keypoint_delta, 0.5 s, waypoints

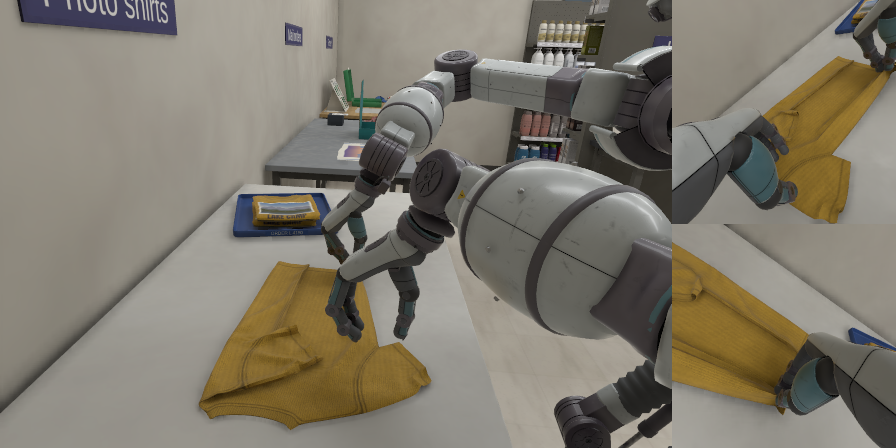R 49 451 944, 25 97 -3, -96 25 14, 0, tips 20 47 154, 29 59 154, 7 60 154. L 76 390 593, 13 99 -2, 95 -13 -28, 47, tips 21 -24 153, 31 -92 155, 6 -90 155. Base. Camera 494, 1 36 93, 100 -3 0

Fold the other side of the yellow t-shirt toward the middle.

R500500500500500500500500500t505534485i499481491m499489494 L546520494478507503487496503t501499500i499501500m500500500 B500500500
